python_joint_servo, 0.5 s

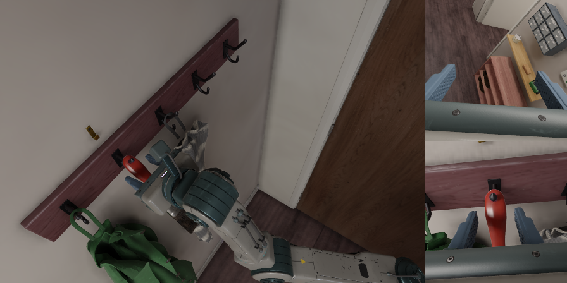R joints 113 8 51 -31 -103 7, 695 -451 1693, 67 -57 -47, -65 -76 -1, 50. L joints 52 127 110 -67 75 55, 326 525 1573, 85 19 -50, 43 -80 43, 110. Torso joints 775. Camera 535 -158 2215, 2 -55 -84, -99 9 -8
right.servo_j([1.976, 0.143, 0.886, -0.543, -1.791, 0.118])
right.gripper.move(0.050)
left.servo_j([0.912, 2.222, 1.913, -1.171, 1.301, 0.965])
left.gripper.move(0.110)
torso.move(0.775)

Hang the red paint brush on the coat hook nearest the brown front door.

right.servo_j([1.960, 0.165, 0.853, -0.522, -1.740, 0.133])
left.servo_j([0.913, 2.221, 1.913, -1.172, 1.302, 0.965])
